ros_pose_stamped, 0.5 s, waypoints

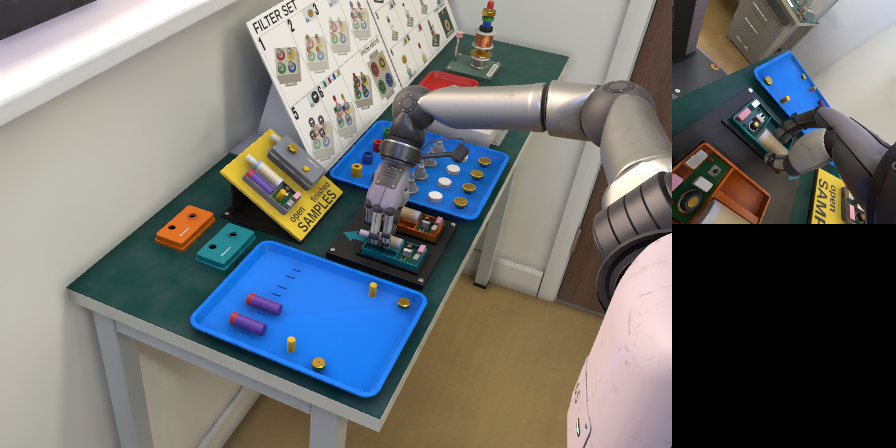R 369 -419 35, -1 0 -100, 20 98 -1, 25, tips 13 20 104, 20 57 105, 6 58 105, -8 36 48. Base. Camera 259 443 697, 17 -78 -60, -96 -26 6
pose: {position: {x: 0.3691, y: -0.4190, z: 0.0346}, orientation: {x: -0.100, y: -0.995, z: 0.003, w: 0.003}}
gripper: {position: 0.0247}
thumb: {thumb_x: 0.0125, thumb_y: 0.0200, thumb_z: 0.1043}
index: {index_x: 0.0204, index_y: 0.0569, index_z: 0.1055}
middle: {middle_x: 0.0059, middle_y: 0.0576, middle_z: 0.1050}
ring: {ring_x: -0.0083, ring_y: 0.0356, ring_z: 0.0480}
base: {forward: 0.0000, left: 0.0000, turn_left: 0.000}

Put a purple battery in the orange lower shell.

pose: {position: {x: 0.3692, y: -0.4189, z: 0.0421}, orientation: {x: -0.100, y: -0.995, z: 0.003, w: 0.003}}
gripper: {position: 0.0260}
thumb: {thumb_x: 0.0127, thumb_y: 0.0198, thumb_z: 0.1043}
index: {index_x: 0.0204, index_y: 0.0589, index_z: 0.1055}
middle: {middle_x: 0.0058, middle_y: 0.0586, middle_z: 0.1051}
ring: {ring_x: -0.0082, ring_y: 0.0340, ring_z: 0.0541}
base: {forward: 0.0000, left: -0.0002, turn_left: 0.000}
